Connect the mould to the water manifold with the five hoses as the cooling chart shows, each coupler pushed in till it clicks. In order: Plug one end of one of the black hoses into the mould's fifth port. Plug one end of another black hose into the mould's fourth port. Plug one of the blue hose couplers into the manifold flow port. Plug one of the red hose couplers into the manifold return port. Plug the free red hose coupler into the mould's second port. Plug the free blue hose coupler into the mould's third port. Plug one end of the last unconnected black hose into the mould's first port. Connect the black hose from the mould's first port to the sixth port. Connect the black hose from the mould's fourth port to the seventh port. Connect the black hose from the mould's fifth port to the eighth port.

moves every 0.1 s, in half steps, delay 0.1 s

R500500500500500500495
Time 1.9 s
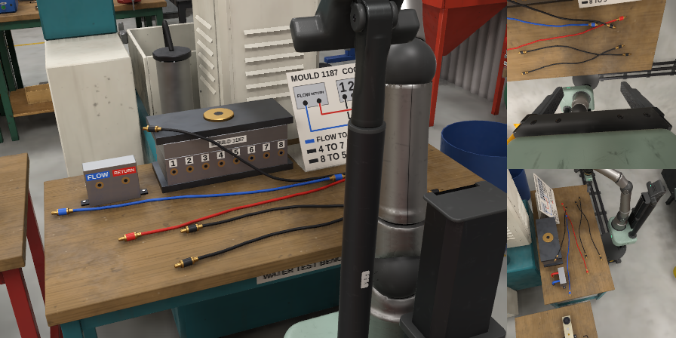C527 R561583561500600500595500532110e560571484

R475506508503496501500
R439514519508488503493
R412520528510482504500
R403522531510480504494
R399524533511480506500
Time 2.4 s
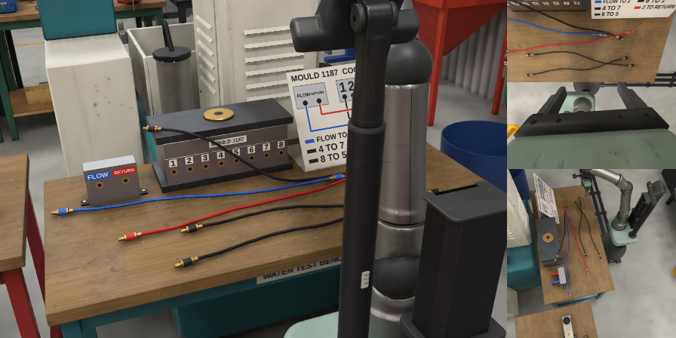C527 R540588568496600508590500545092e558571484

R398524531511480506493
R400524530511482506500
R399528533512480508494
R399528533510480509500
R398526531510480509493
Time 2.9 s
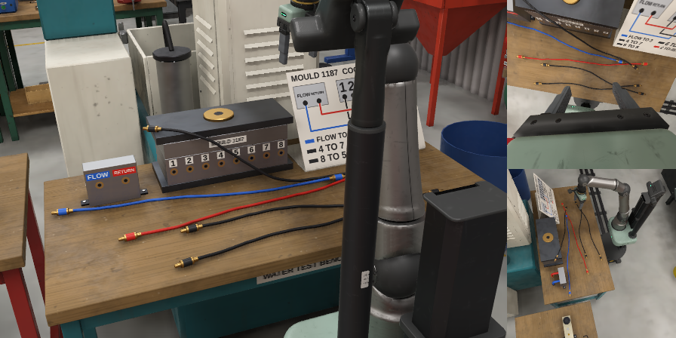C527 R515594576489598515581500559079e553573490

R399528533510480509500
R400530530510480509493
R401532532511480511500
R401532532511480511494
R401532532509480511500
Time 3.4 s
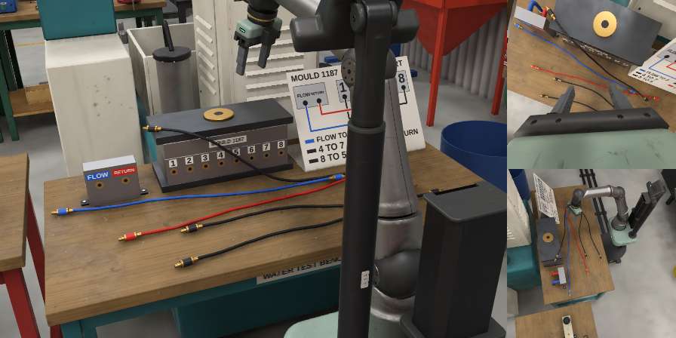C527 R487603585477595521568500574059e545577500

R401534532509480511493
R403536531509480511500
R403538531509480511494
R403542533506480510500
R404544531506480510493
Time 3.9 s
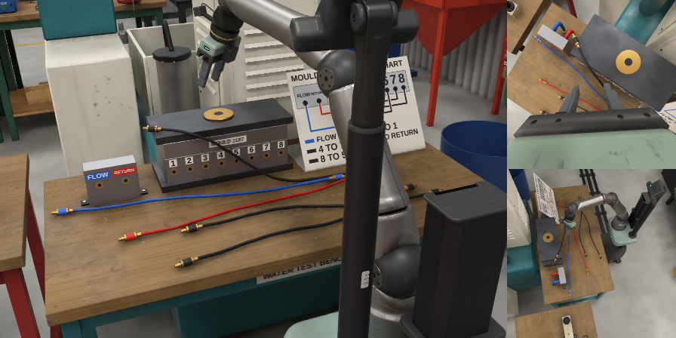C527 R456615594462590521550500586039e534585512

R406548530507480512500
R410550528507480512494
R414554529505482513500
R418558527505482513496
R431554522505484511500
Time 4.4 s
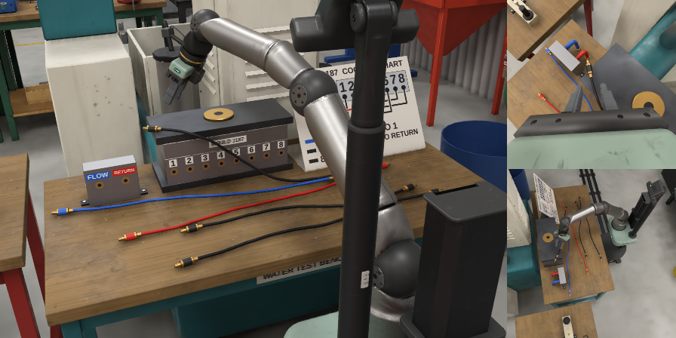C527 R434628601450585518535500594029e522600525

R449548517504486509500
R468534511503490507500
R485516506
hold
R500500500
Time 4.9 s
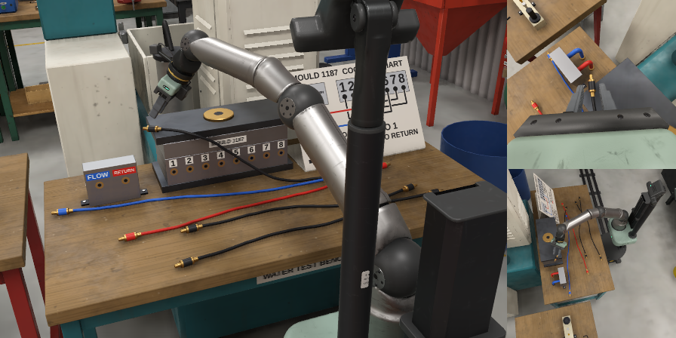C527 R426636604445582516528500596029e519606529

hold
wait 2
R489522505499500498497
R479544507
R483556505499498498500
R496548502
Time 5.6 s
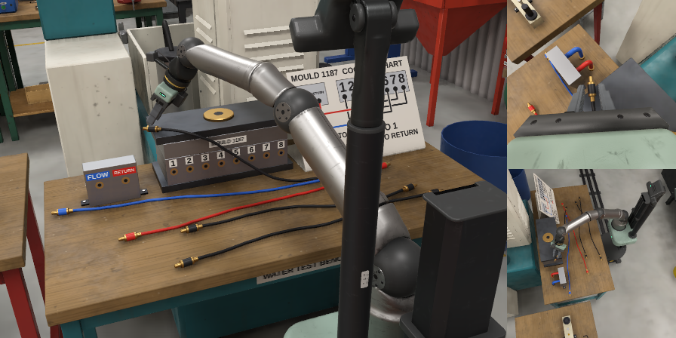C527 R423644605446583515527500596026e517609531

R500530500
hold
hold
R500500500500500500474
hold
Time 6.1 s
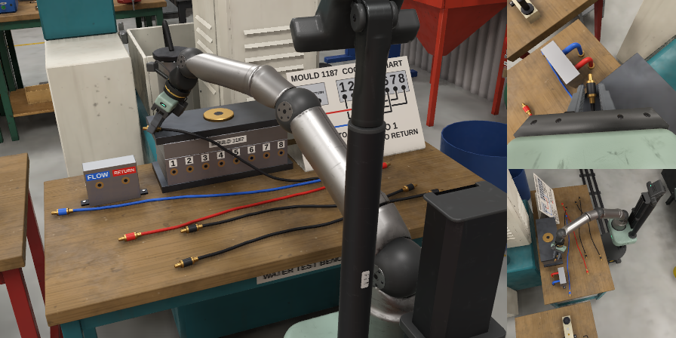C527 R423648605446583515527500596023e517609531

hold
hold
R503496497500502500500
R515482483500508500500
R532470467500514500500
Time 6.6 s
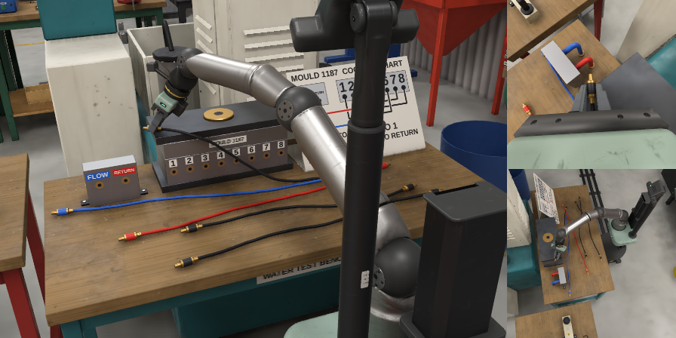C527 R426645602446583518531500595017e519605529

R554476452500524500500
R569498446501532502500
R581518449501536502500
R583534459500536500500
R580546474500534500500
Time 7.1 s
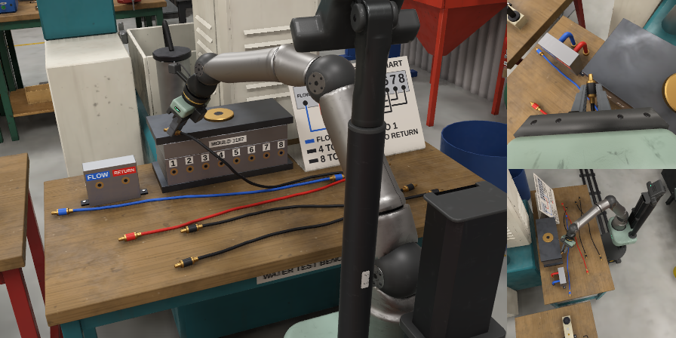C527 R443647590452581533557500582017e534583508

R581554486500534500500
R579560498500536500500
R574564506500536500500
R571564516500536500500
R571564525502536499500
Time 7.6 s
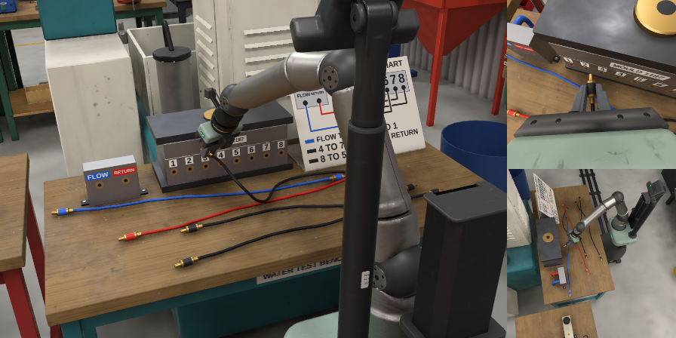C527 R467665591467581549583501555017e537578498

R569560530502534499500
R566554535502534499500
R560540536502530499500
R546526529500522500500
R527512519
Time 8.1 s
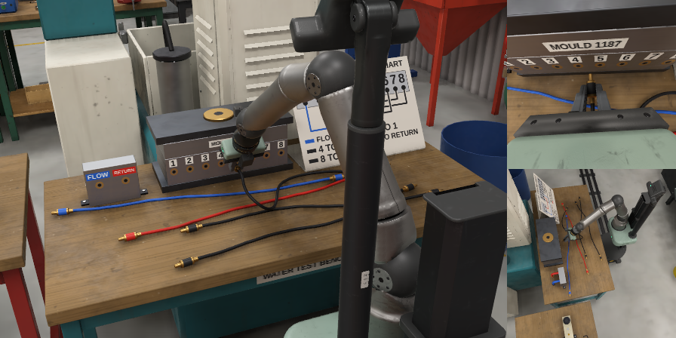C527 R482677600481580557595500532017e530581499

R510504509
R503500503
hold
hold
hold
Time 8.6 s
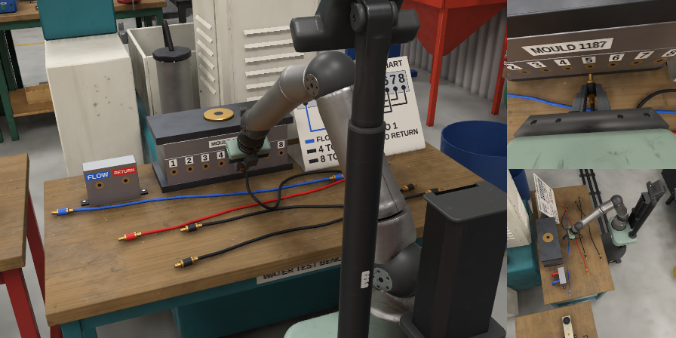C527 R483677600481580557595500532017e530581500

hold
R498502512
R494502522
R492502523
R493500520
R495500519
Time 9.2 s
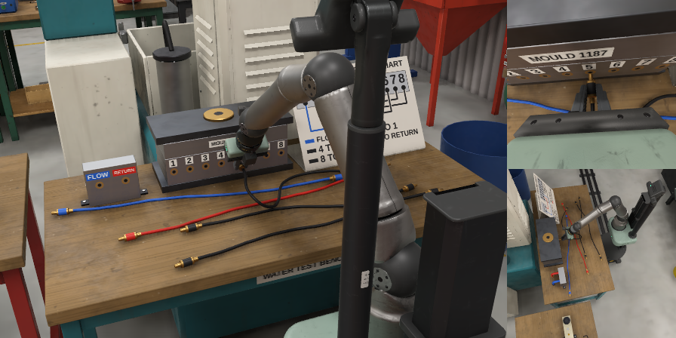C527 R482677604481580557595500532017e529583504

R494500522
R493500525
R493500525
R492500523
hold
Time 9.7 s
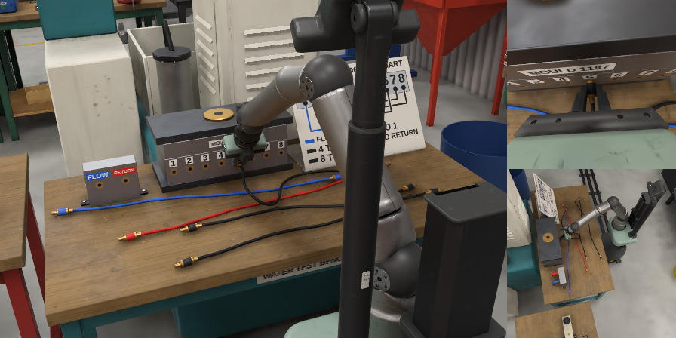C527 R481677608481581555595500532017e529584507

R499500507
R501500497
R502500495
hold
hold
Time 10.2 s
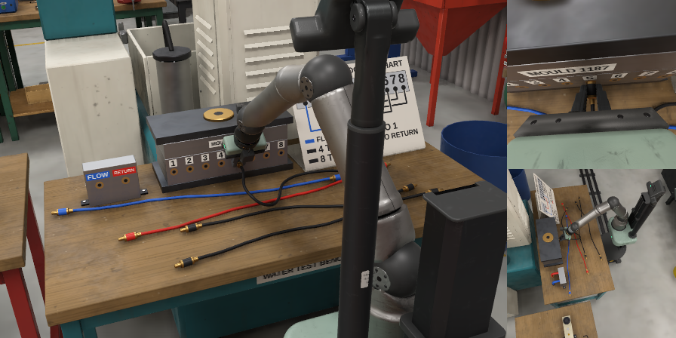C527 R481677608481580557595500532017e529584506

R502498495500502500515
R502498495500502500512
hold
hold
R500490496500496500500
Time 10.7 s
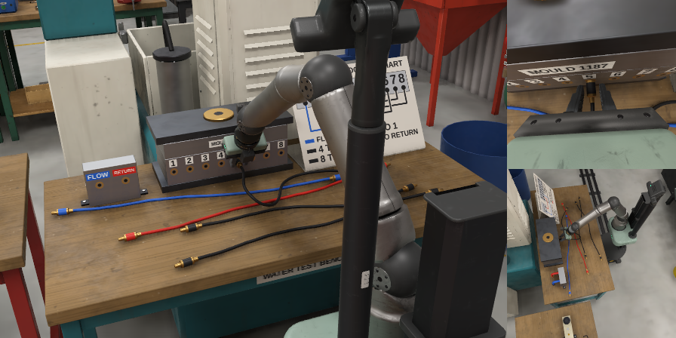C527 R481677607481580557595500532029e528584505

R502466484500494500500
R502456473500486500500
R497464462499472498500
R494478455497464499500
R488486449498462501500
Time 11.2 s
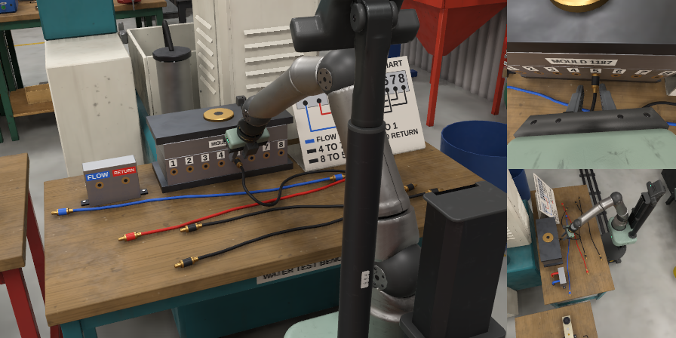C527 R481669599471580552587500549029e540578501

R483494449500462500500
R479498450500464500500
R479502450498464501500
R478504451498462501500
R478504451499462498500
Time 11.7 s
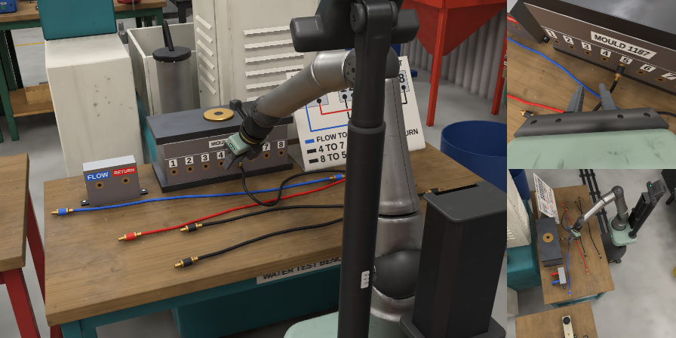C527 R475668585454580538564500577029e551576501

R476506452499462498500
R476506452498462501500
R476508452498462501500
R474508452500462500500
R474510452500462500500
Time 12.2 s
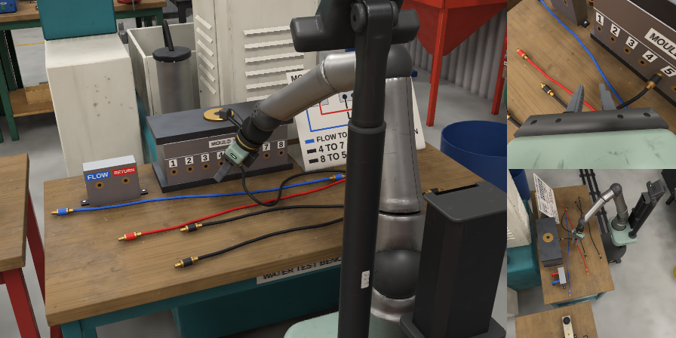C527 R467670570444581517529500596029e556578504

R476512452499464498500
R475510454499464498500
R475512454500462500500
R475514454500462500500
R475516454500464500500
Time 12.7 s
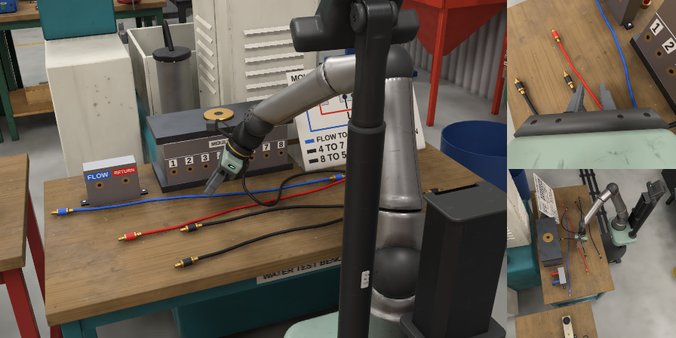C527 R460674557442582497493499600029e558581512

R475518454500464500500
R477520455499464498500
R481522458499464498500
R485518469498472501500
R491510484498486501500
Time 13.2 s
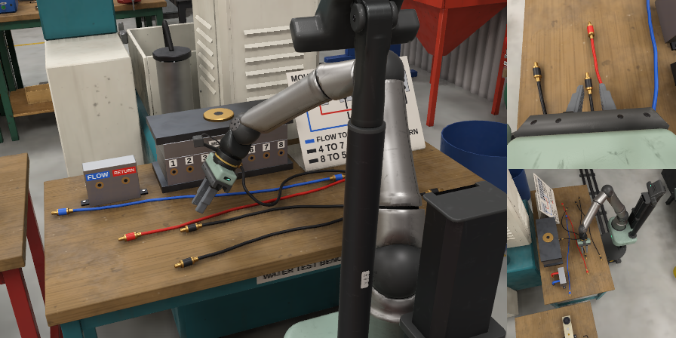C527 R455679547446582480465500594029e556587521

R498504494500494500500
hold
R500500500
hold
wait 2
R490520496500500500497
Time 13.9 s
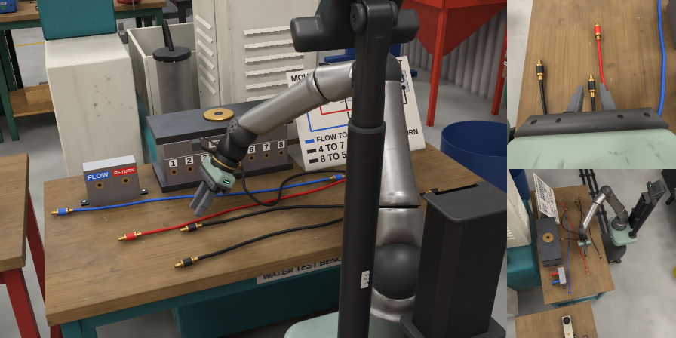C527 R455679546447582478462500593029e556587522

R479542491
R484552492
R494548496
R500528500
R500510500
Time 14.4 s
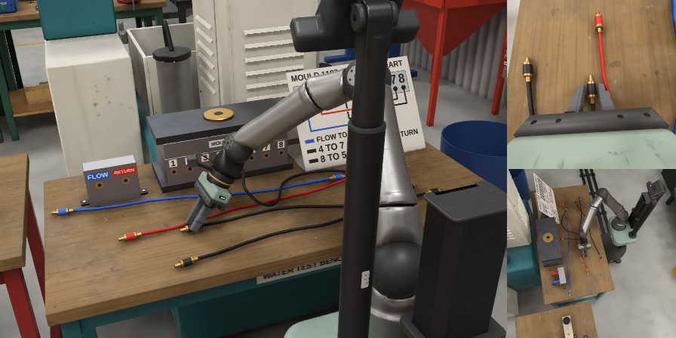C527 R452690545447582478462500593026e552592528

hold
R500500500500498500474
hold
hold
hold
R500496500500502500500
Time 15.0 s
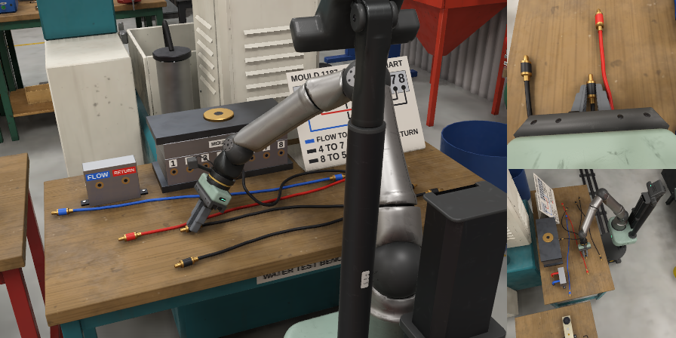C527 R452690545447582478462500592017e552592528

R501476502500510500500
R502452504500518500500
R503444507500526500500
R505446513500534500500
R508450520500536500500
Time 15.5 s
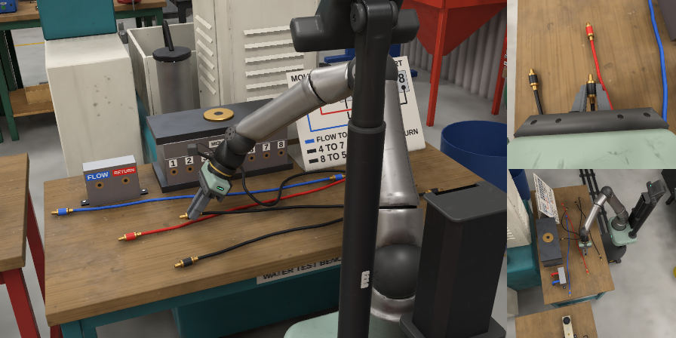C527 R453679547443582489481500598017e554584516

R511454526500536500500
R514460535500536500500
R517464541500538500500
R518472544500538500500
R521478545500536500500
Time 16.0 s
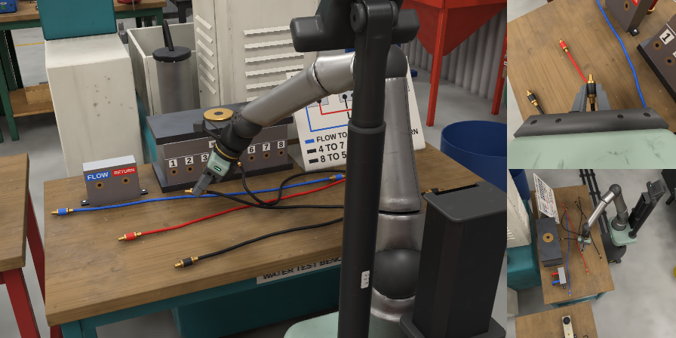C527 R457668556443582510517500599017e553577502

R522482549500536500500
R523486551500538500500
R521492552502538499500
R522496549501536497500
R523498551499536498500
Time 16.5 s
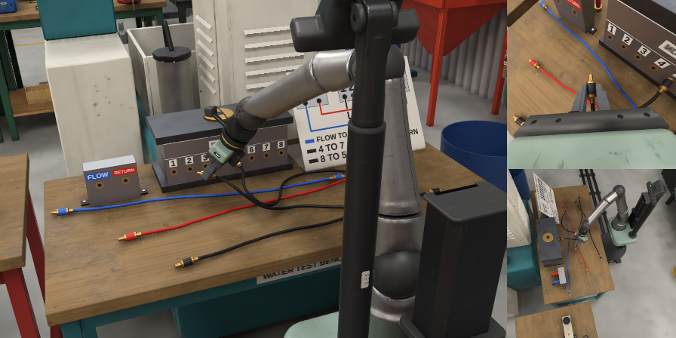C527 R464665572452582530553500585017e550575497

R523500551500538500500
R521506552500538500500
R521508550502536499500
R521512550502536499500
R520516548500538500500
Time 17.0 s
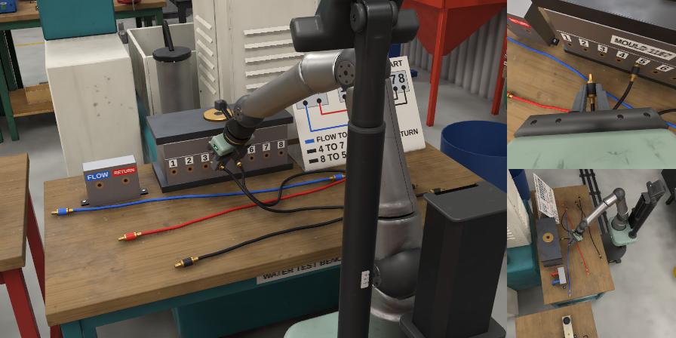C527 R469667585464582544577500563017e542577498

R517524547500538500500
R514530544500536500500
R509536537500534500500
R505538528500532500500
R502526514502518499500
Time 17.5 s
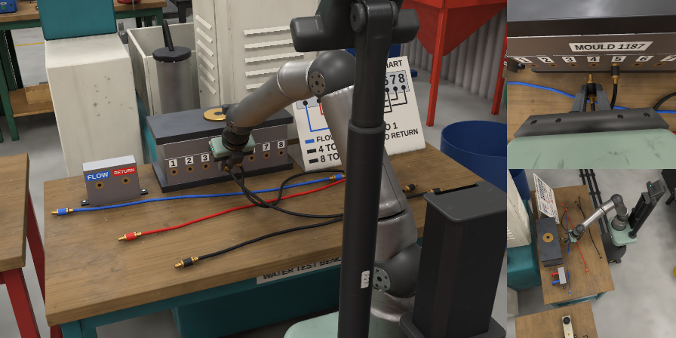C527 R472676596480582553594501534017e529581501

R500510506502506499500
R503504501
hold
hold
hold
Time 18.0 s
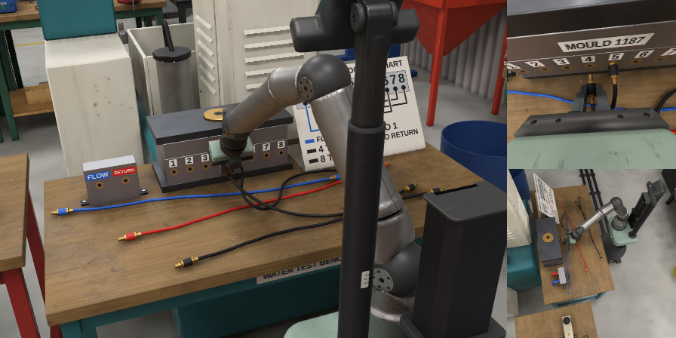C527 R473677596482582555595500532017e527582501

hold
R495498513
R490498523498500501500
R493502525
R493500520
R493500520
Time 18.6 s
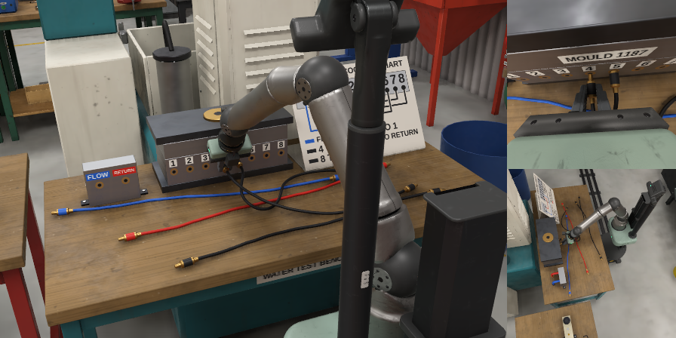C527 R471677602482582554595500532017e526584505

R491500521
R490500523
R490500523
R492500523503500501500
hold
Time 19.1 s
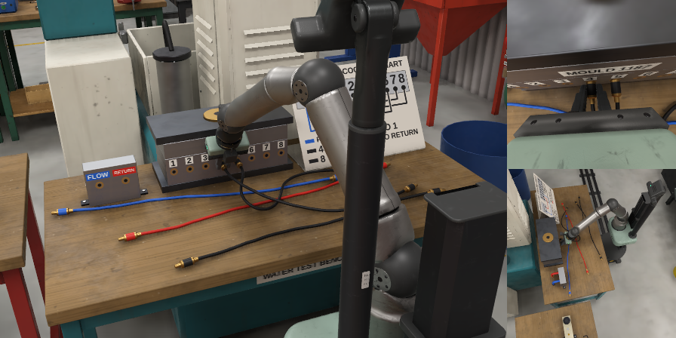C527 R470677604483583553595500531017e525586508

R498498505
R501498497
R502498495
hold
hold
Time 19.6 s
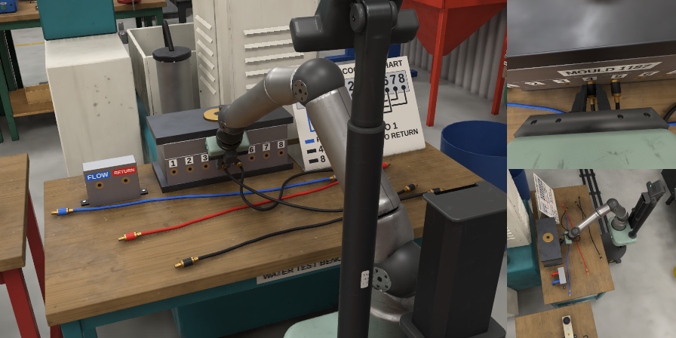C527 R470677604482582554595500531017e525586507

R502498495500500500515
R502498495500500500512
hold
R500502500
R502488488
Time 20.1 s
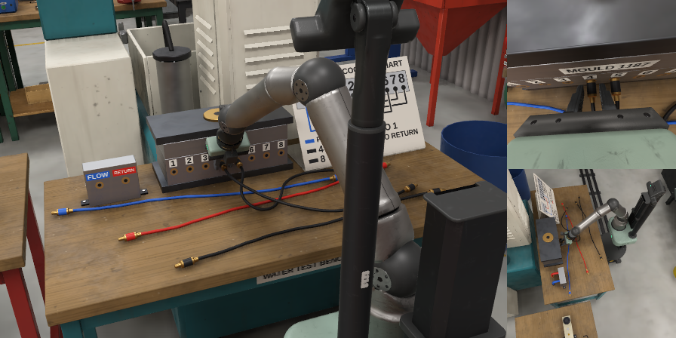C527 R470677604482582554595500532029e525585506

R503464466500496500500
R495452441502490499503
R476460421503484501500
R452476414503480501500
R431486422505480502500
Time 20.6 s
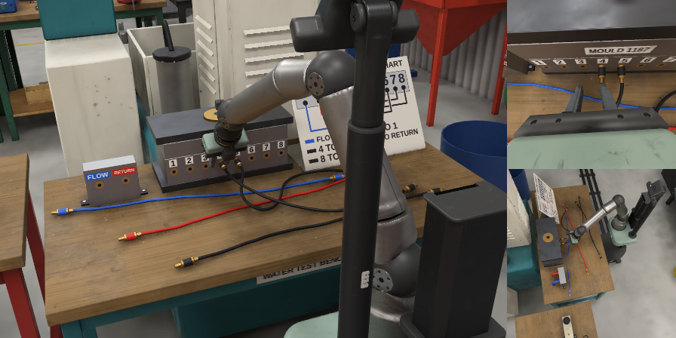C527 R465667587475581553591500542032e531578495

R413494436503480503503
R404498446503480501500
R400500457503480501500
R394502464503478503500
R393506471503478503504
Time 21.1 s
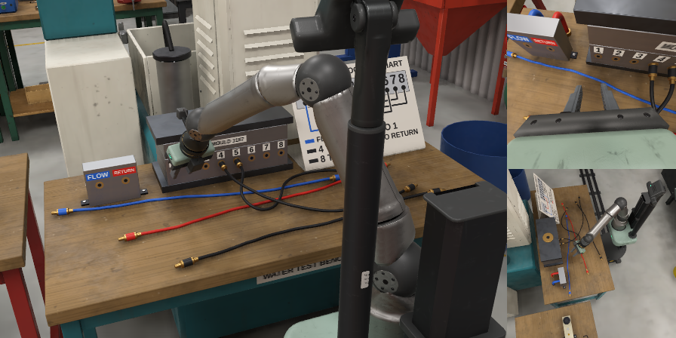C527 R438667573463579550581500559035e523581493

R393506477503480503500
R392508480503480503500
R394510483504480505500
R391510488504478505503
R391510493502478506500
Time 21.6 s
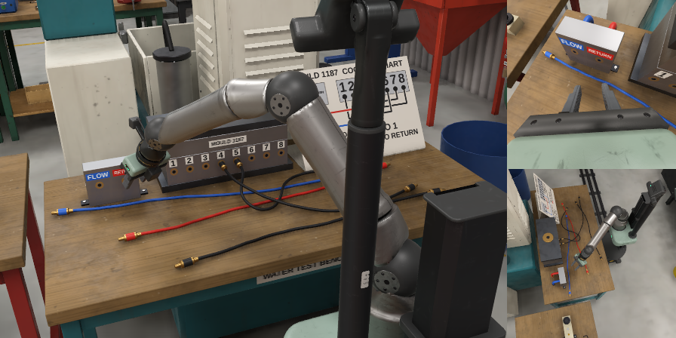C527 R408669567452576544567500574042e509591500

R393514497502480504500
R394518496503480503500
R393522498504478505504
R395524502502478506500
R409526505502482506500
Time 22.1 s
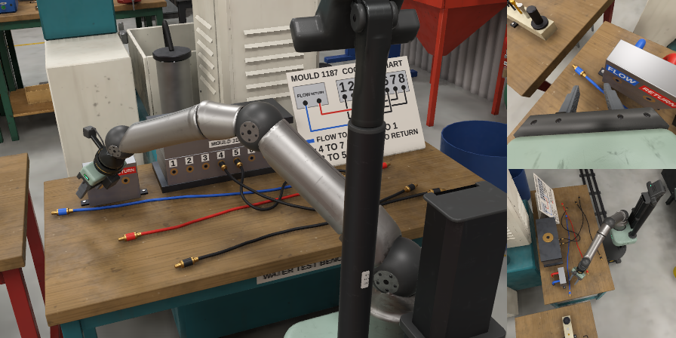C527 R375675567441573534550500587046e493613510

R428526504502486506500
R451520503502490504500
R476512504
hold
hold
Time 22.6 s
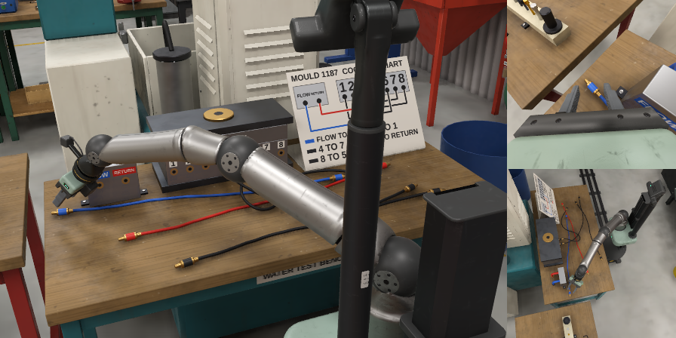C527 R367679567438572531545500589046e486628513

hold
hold
hold
R498500501
hold
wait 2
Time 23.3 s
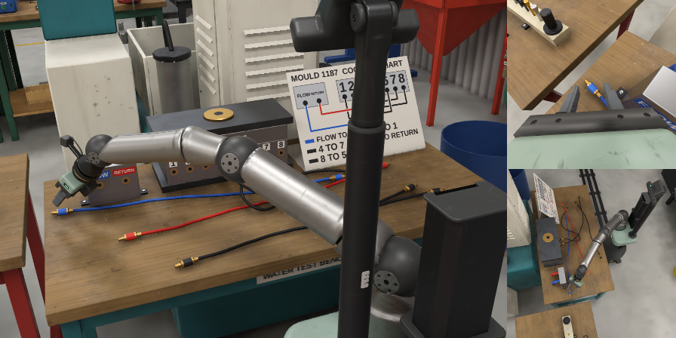C527 R366679567438572531545500589046e485628513

R484518504500500500507
R471538508500500500510
R475554508
R491548504
R498530501
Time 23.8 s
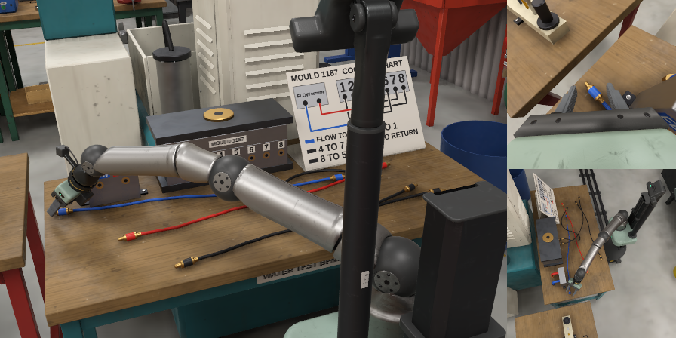C527 R362689569438572531545500589056e481640513

hold
hold
R500500500500500500460
R500500500500500500460
R500500500500500500460
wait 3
R500500500500500500460
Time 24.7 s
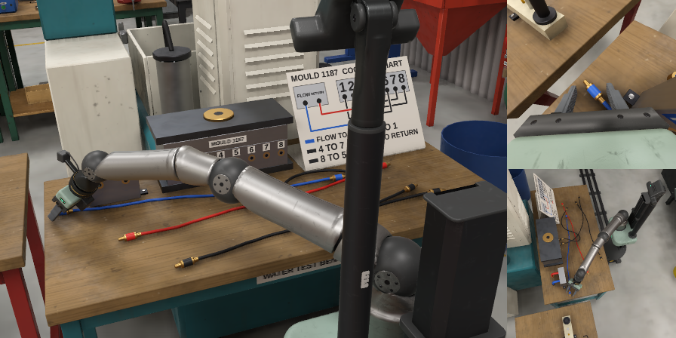C527 R362690569438572531545500589032e481640513

R500500500500500500490
R500502500500500500491
R500502500500500500479
hold
hold
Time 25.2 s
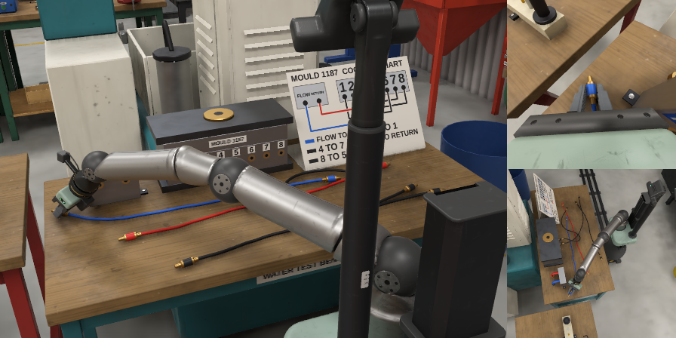C527 R362690569438572531545500589021e481640513

hold
hold
hold
hold
R500496500
R506476498500508500500
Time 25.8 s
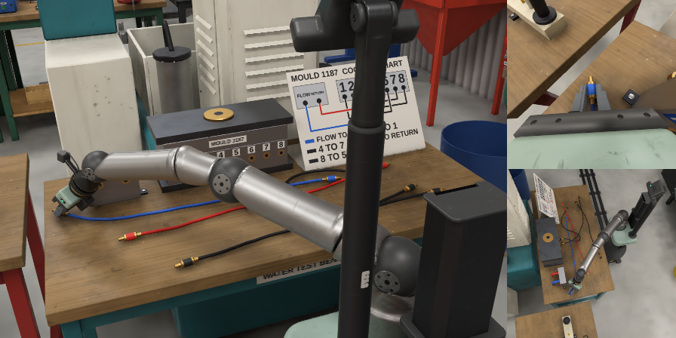C527 R362690569438572531545500589017e481640513

R516456496500518500500
R529452492500526500500
R542464491499534498500
R551472488499538498500
R557478485500540500500
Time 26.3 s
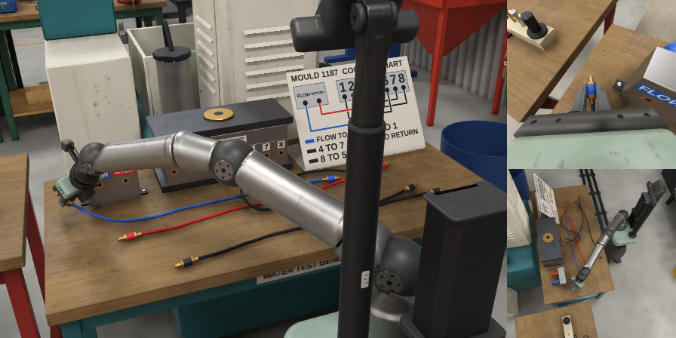C527 R371680567448572546566501575017e483622503

R560482488502540499500
R558486489501538497500
R560490493499538498500
R558494498500538500500
R547500513500536500500
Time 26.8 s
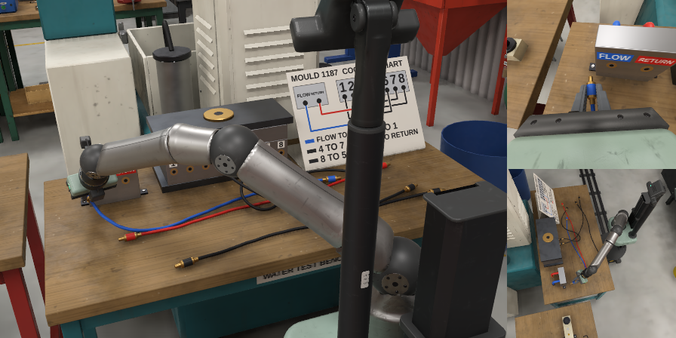C527 R387676564468572562589501546017e484611488

R530504526499532498500
R514506524499518498500
R503504512
R500500504
R498500501500500500500
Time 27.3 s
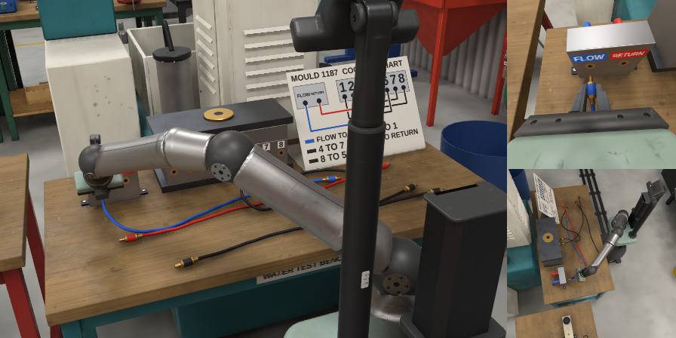C527 R391677569478572566595500532017e482614489

hold
hold
hold
R496500512
R494500522
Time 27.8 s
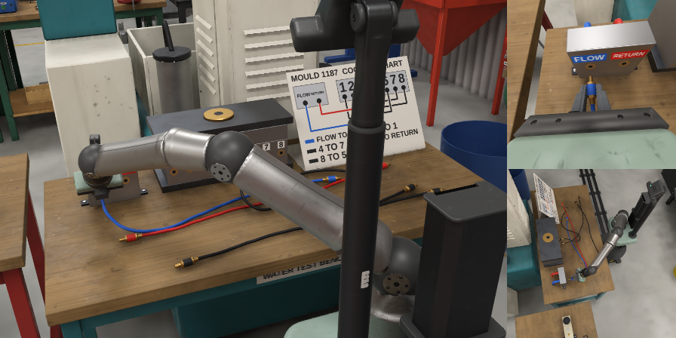C527 R391677570478572566595500532017e482615490

R494502522497500499500
R495500515
R493500516
R494500518
R494500522
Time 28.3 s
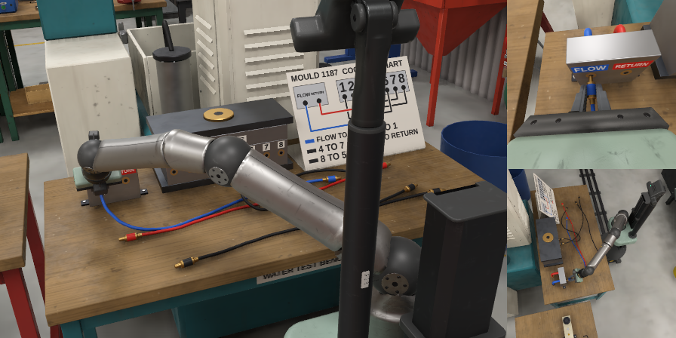C527 R389677574478573565595500532017e481620494

R492498527
R490500534
R491502536505498502500
R492500529
R495502519
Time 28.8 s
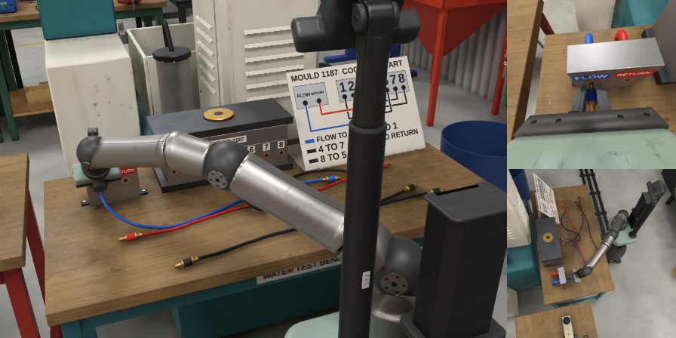C527 R388676578479574564595500532017e480624498

R499502507
R502502499
R503502497
hold
hold
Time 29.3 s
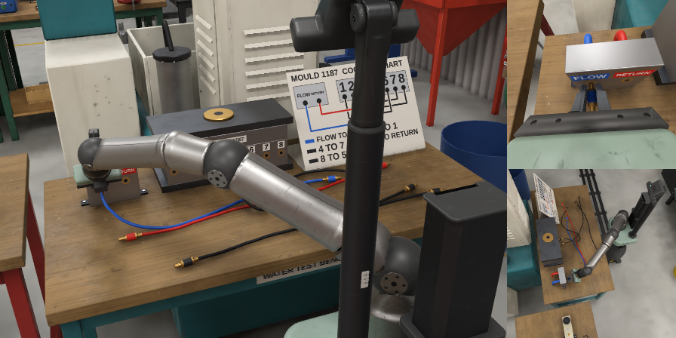C527 R389677578478572565595500532017e480622496

hold
hold
R503508481500494500500
R508518466500488500500
R507532469500482500500
R503546481500478500500
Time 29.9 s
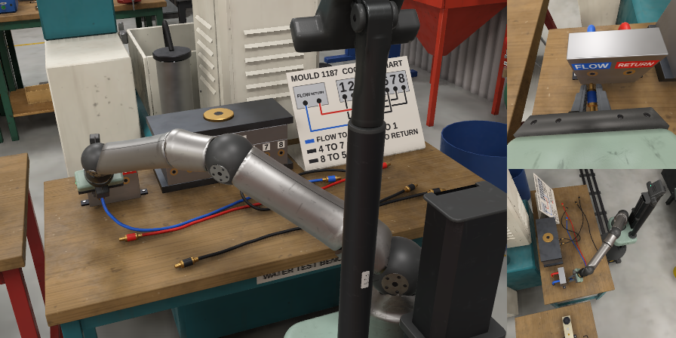C527 R390681572472572563592500540017e482616492

R500548489500480500500
R500542494498484501515
R500528500498492501512
hold
hold
